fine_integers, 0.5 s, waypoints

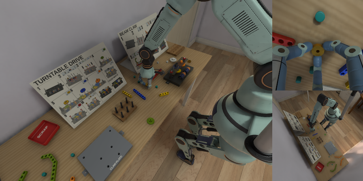R 445 98 735, 0 0 -100, 11 99 0, 24, tips 0 -20 145, 18 10 146, -17 9 145. Base. Camera 95 562 1355, 46 -46 -76, -76 -65 -6
44474,9805,73525,1701,31333,0,2396,0,-2007,14524,1830,994,14567,-1658,938,14530,0,0,0

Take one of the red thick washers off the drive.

44395,9762,74424,1575,31341,1,2999,0,-2307,14621,2101,1183,14647,-1983,1175,14618,-13,2,0
